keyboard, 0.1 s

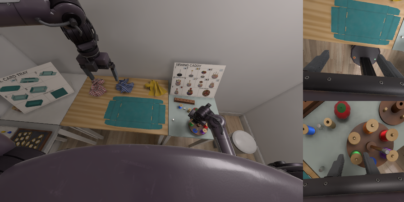R 317 708 271, 17 97 19, 76 -1 -64, 44. L -229 359 351, 0 100 0, 100 0 -5, 110. Base. Camera 822, 0 85 52, 100 0 0

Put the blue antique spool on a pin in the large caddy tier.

R> a7 f4 w21 q4
